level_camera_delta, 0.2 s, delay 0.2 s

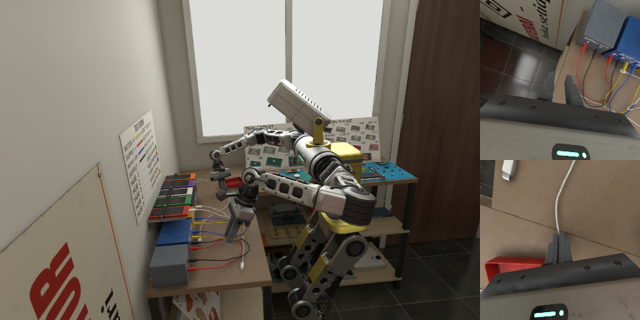R -131 721 1488, 17 96 -24, -82 0 -57, 2. L -65 535 779, -42 90 -9, -22 0 97, 21. Base. Camera 740, -2 34 94, 100 6 0

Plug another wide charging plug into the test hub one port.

R485430524500510500498 L500500500
